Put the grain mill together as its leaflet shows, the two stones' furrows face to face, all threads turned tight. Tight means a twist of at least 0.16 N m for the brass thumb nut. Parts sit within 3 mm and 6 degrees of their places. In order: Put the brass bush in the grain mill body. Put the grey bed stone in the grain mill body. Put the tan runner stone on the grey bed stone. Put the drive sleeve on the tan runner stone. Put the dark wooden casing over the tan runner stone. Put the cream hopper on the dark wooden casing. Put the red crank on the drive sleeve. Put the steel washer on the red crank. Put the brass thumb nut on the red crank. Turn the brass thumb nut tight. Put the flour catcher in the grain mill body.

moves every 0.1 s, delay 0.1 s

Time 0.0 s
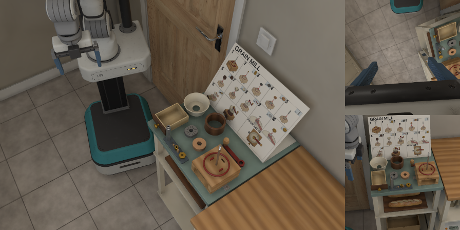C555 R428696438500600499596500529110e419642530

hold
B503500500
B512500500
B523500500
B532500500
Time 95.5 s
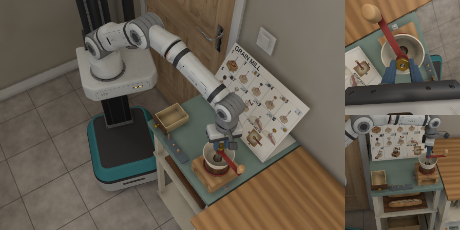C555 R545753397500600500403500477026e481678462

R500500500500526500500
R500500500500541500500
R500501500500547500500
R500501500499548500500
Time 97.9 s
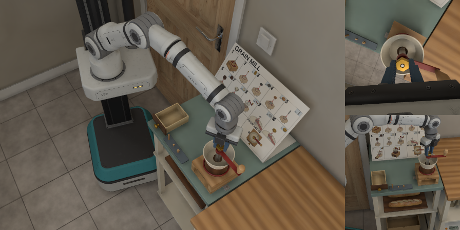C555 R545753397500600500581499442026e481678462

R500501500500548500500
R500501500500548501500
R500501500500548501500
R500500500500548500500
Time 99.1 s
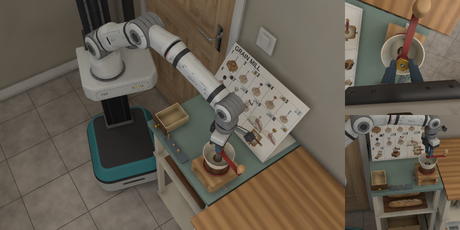C555 R545753397500600500447500415026e481678462

hold
hold
hold
R500499500500487500500
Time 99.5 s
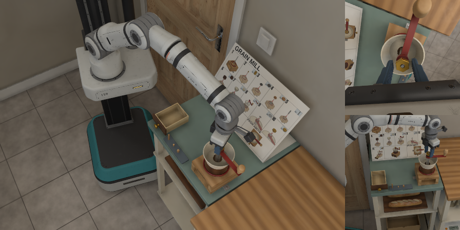C555 R545754397500600500448500415039e481678462

R500499500500464500500
R500500500500448500500
R500499500500442500500
R500499500500441500500
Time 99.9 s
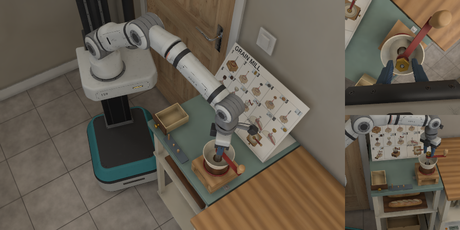C555 R545754397500600500501500400039e481678462

R500500501500441500500
R500500501500441500500
R500500500500442500500
R499500500501442500500
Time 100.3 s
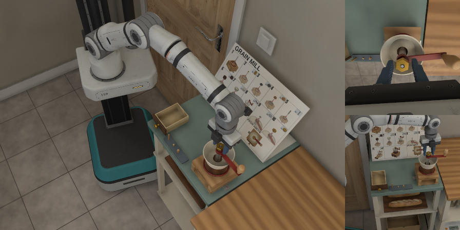C555 R545753397500600499578499437039e481678463

R499500500501441500500
R500499500500441500500
R500499500500442500500
R500500500500442500500
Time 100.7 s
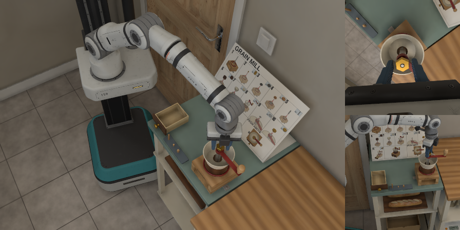C555 R545753397500600500598500519039e481678462

R500500500500441500500
R500500500500441500500
R500500501500442500500
R500500500500442500500
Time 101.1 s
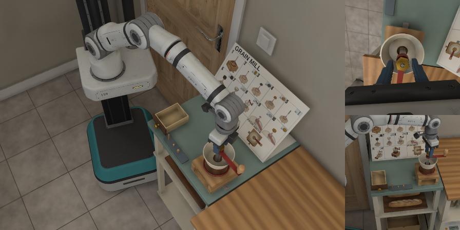C555 R545753397500600500549500587039e481678462

R500499500500441500500
R500500500500441501500
R500500500500442500500
R500500500500442500500
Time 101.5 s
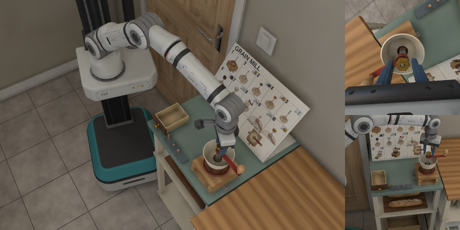C555 R545754397500600500465500593039e481678462

R499499500500441500500
R500499501500441500500
R500500501500441500500
R500500500500455500500
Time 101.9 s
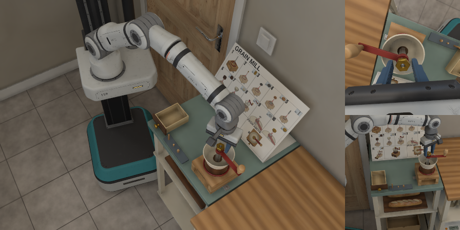C555 R545753397500600500406500533039e481678462

R500500500500478500500
hold
hold
hold
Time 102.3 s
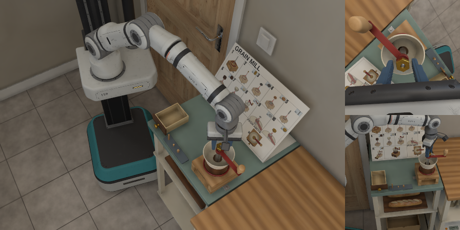C555 R545754397500600499400500503039e481678462

R499499500500500500461
hold
R500500500
hold
hold
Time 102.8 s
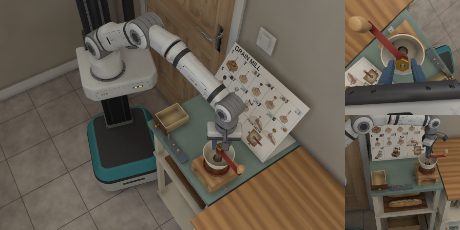C555 R545754397500600499400500503027e481678462

hold
R500500500500513500500
R500500500500536500500
R500500500500553500500
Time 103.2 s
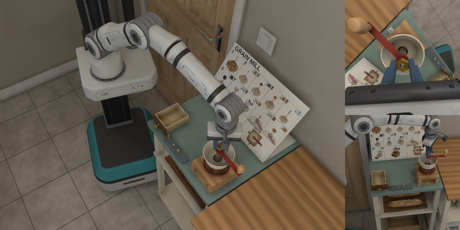C555 R545754397500600500402500517026e481678462

R500500500500558500500
R500500500500558500500
R500500500500559500500
R500500500499559500500
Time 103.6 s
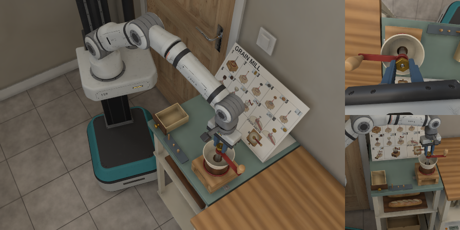C555 R545754397500600500448500586026e481678462

R501500500499559500500
R501500500500559500500
R501500500500558500500
R501500500499558501500
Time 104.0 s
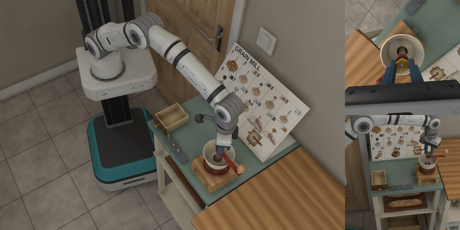C555 R545754397500600500533500594026e481678462

R501500500499559501500
R500500500499559500500
R500500500499558500500
R500500499500558501500
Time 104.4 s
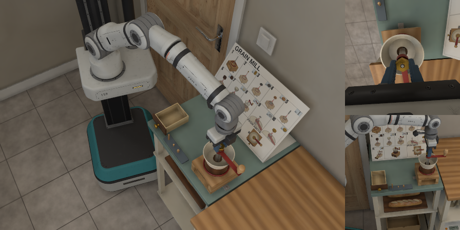C555 R545754397500600500593500536026e481678462

R500500499499559501500
R500500499499559501500
R500500499499559501500
R500500499499559501500
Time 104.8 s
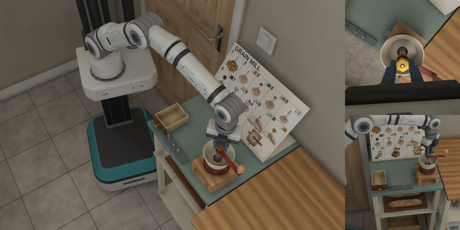C555 R545754397500600500587500452026e481678462

R500500500499558501500
R500500500500558501500
R500500500500559501500
R500500500499559501500
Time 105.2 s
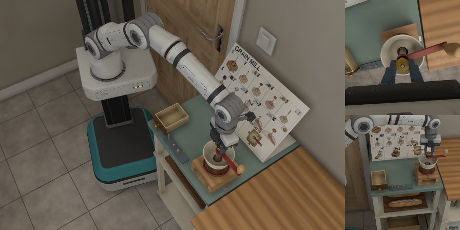C555 R545754397500600500519500402026e481678462

R500500500500559500500
R500500500500546500500
R500500500500522501500
hold
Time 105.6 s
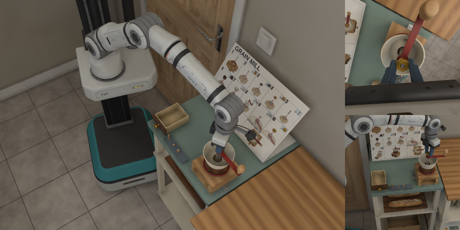C555 R545754397501600500449500414026e481678462

hold
R500500500500500500513
hold
hold
hold
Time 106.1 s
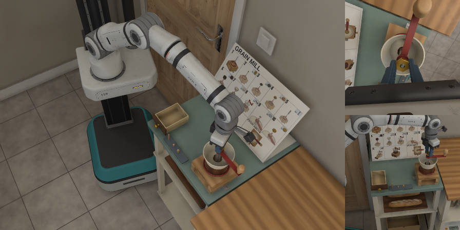C555 R545754397501600500448500415033e481678462

hold
hold
R500500500500496500500
R500500500500476500500
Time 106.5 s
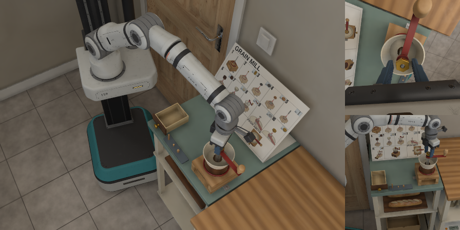C555 R545754397500600500450500414039e481678462

R500499500500454500500
R500499500500444500500
R499499501500442500500
R499500501500441500500
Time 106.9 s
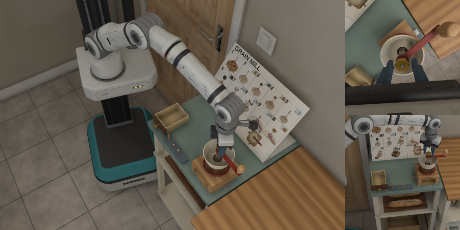C555 R545754397500600500523500403039e481678462

R500500500500441500500
R500500500501442500500
R500500500501442500500
R500499500500441500500
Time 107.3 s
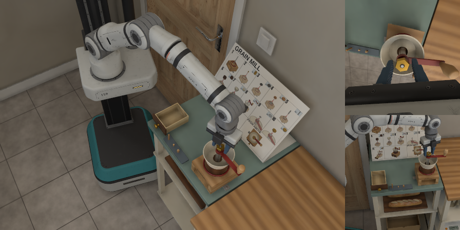C555 R545754397500600500589500455039e481678462

R500499500500441500500
R500499500500442500500
R500500500500442500500
R499500500500441500500
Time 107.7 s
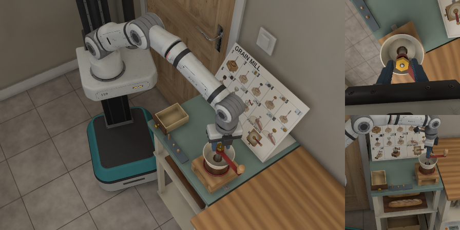C555 R545754397500600500592500539039e481678462

R500500501501441500500
R500499500501442500500
R500500500500442500500
R500500500500441500500
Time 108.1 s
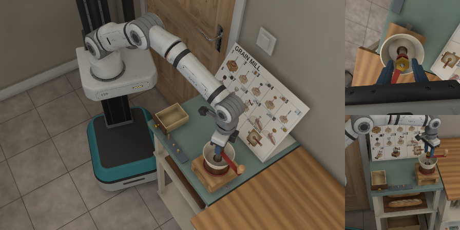C555 R545754397500600500529500596039e481678462

R500499501500441500500
R500499500500441500500
R500499500500442500500
R500500500500442500500
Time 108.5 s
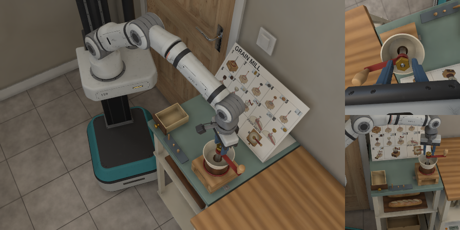C555 R545753397500600500445500584039e481678462

R500500500500441500500
R499500500500441500500
R499499500500446500500
R500499500500466500500
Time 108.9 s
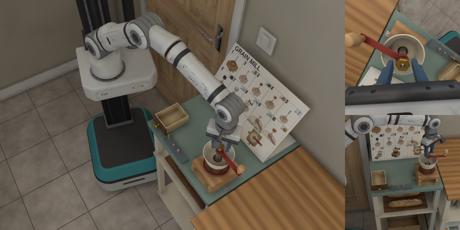C555 R545753397500600499401500514039e481678462

R500500500500487500500
hold
hold
R500499501500501500461
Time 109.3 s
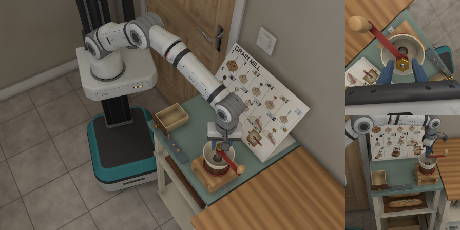C555 R545754397500600499400500502039e481678462

hold
R500500500
hold
hold
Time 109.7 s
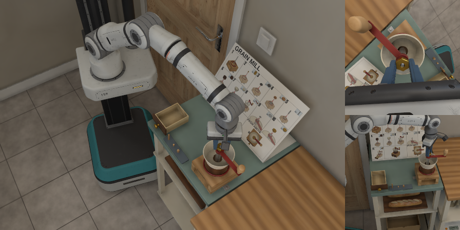C555 R545753397500600499400500503027e481678462

hold
R500500500500504500500
R500500500500524500500
R500500500500546500500
R500500500500556500500
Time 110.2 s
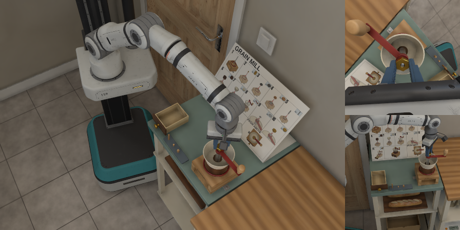C555 R545753397500600500404500527026e481678462

R500500500500558500500
R500500500500559500500
R500500500499559500500
R500500500499559500500
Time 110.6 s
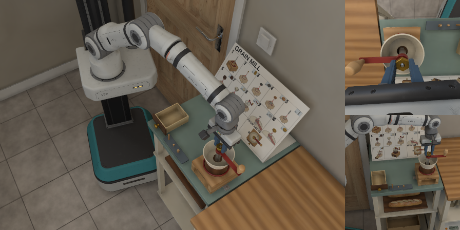C555 R545753397500600500458500591026e481678462

R500500500500558500500
R500500500500558501500
R500500500500559501500
R500500500499559501500
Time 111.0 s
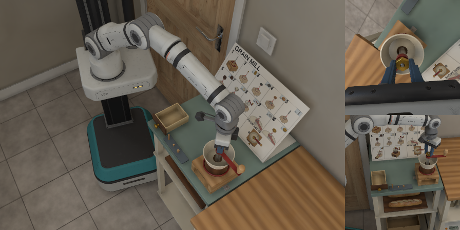C555 R545753397500600500543500590026e481678462

R500500500499559501500
R500500500500559501500
R500500500500559501500
R500500500499558501500
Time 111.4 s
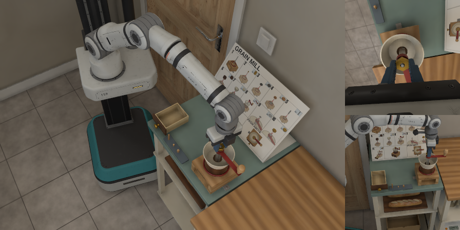C555 R545754397500600501597499525026e481678462

R500500500500558501500
R500500500500559501500
R500500500500559501500
R500500500500559501500
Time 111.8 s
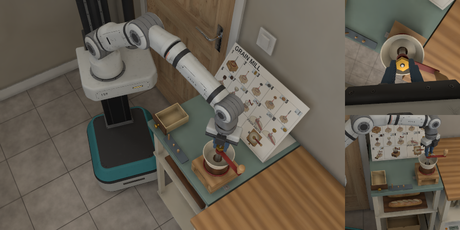C555 R545754397501600500581499442026e481678462

R500500500500559501500
R500500500500558501500
R500500500500558501500
R500500500500559501500
